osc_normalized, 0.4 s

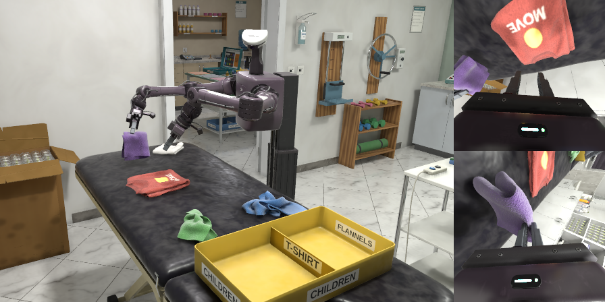R 677 -115 1006, 22 80 -56, -15 59 79, 8. L 537 194 1020, 55 -13 -82, 22 98 0, 34. Base. Camera 724 1973 1576, -24 -92 -31, -97 25 2

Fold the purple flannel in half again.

[-0.068, 0.117, -0.001, 0.006, -0.006, 0.000, 0.91, 0.000, 0.000, 0.000, 0.000, 0.000, 0.000, 0.38, 0.000, 0.000, 0.000]
